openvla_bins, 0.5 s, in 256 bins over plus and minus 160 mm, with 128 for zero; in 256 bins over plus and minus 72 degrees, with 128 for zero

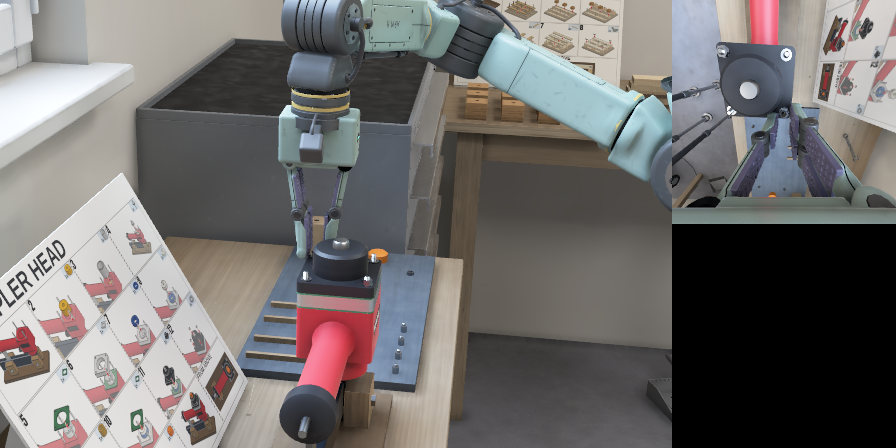R -21 16 1199, -3 94 34, -99 -6 9, 14. Base. Camera 628, 3 -94 -34

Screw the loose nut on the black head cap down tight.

124 129 126 130 55 102 18 128 128 128
